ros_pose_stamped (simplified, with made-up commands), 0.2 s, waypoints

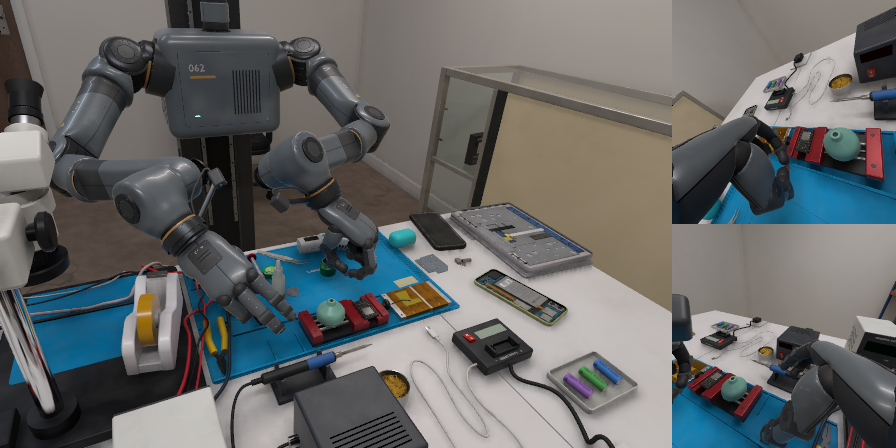R 725 -91 88, 2 56 -83, 99 11 9, 78, tips 16 -1 123, 28 94 125, 6 94 125, -13 40 67. L 670 75 57, 0 0 -100, -68 -73 0, 0, tips 17 -35 108, 25 -53 109, 6 -45 65, -13 -42 58. Camera 1196 -231 492, -78 40 -48, 43 90 6
right_pose: {position: {x: 0.7246, y: -0.0905, z: 0.0876}, orientation: {x: -0.627, y: -0.723, z: -0.225, w: 0.184}}
right_gripper: {position: 0.0781}
right_thumb: {thumb_x: 0.0164, thumb_y: -0.0005, thumb_z: 0.1234}
right_index: {index_x: 0.0279, index_y: 0.0938, index_z: 0.1248}
right_middle: {middle_x: 0.0056, middle_y: 0.0944, middle_z: 0.1247}
right_ring: {ring_x: -0.0131, ring_y: 0.0400, ring_z: 0.0666}
left_pose: {position: {x: 0.6697, y: 0.0751, z: 0.0567}, orientation: {x: -0.931, y: 0.365, z: 0.000, w: 0.001}}
left_gripper: {position: 0.0000}
left_thumb: {thumb_x: 0.0170, thumb_y: -0.0353, thumb_z: 0.1077}
left_index: {index_x: 0.0245, index_y: -0.0534, index_z: 0.1087}
left_middle: {middle_x: 0.0056, middle_y: -0.0447, middle_z: 0.0653}
left_ring: {ring_x: -0.0135, ring_y: -0.0421, ring_z: 0.0581}

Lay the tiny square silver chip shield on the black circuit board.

right_pose: {position: {x: 0.7247, y: -0.0906, z: 0.0876}, orientation: {x: -0.627, y: -0.723, z: -0.225, w: 0.184}}
right_thumb: {thumb_x: 0.0165, thumb_y: -0.0004, thumb_z: 0.1235}
right_index: {index_x: 0.0278, index_y: 0.0940, index_z: 0.1248}
right_ring: {ring_x: -0.0132, ring_y: 0.0402, ring_z: 0.0660}
left_pose: {position: {x: 0.6931, y: 0.0784, z: 0.0571}, orientation: {x: -0.896, y: 0.443, z: 0.000, w: 0.001}}
left_gripper: {position: 0.0006}
left_thumb: {thumb_x: 0.0180, thumb_y: -0.0386, thumb_z: 0.1058}
left_index: {index_x: 0.0245, index_y: -0.0497, index_z: 0.1067}
left_middle: {middle_x: 0.0056, middle_y: -0.0442, middle_z: 0.0659}
left_ring: {ring_x: -0.0133, ring_y: -0.0417, ring_z: 0.0582}
